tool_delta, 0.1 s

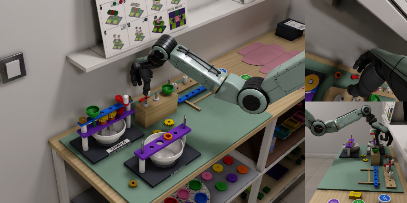R -22 859 1334, -3 100 0, -45 -2 89, 53, tips 19 20 149, 30 92 150, 8 92 150, -13 48 80. Base. Camera 1000, 1 57 82, 100 -3 0

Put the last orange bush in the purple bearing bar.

R515515522498501517498t500501500i500498500m500500499r500500501 B500500500
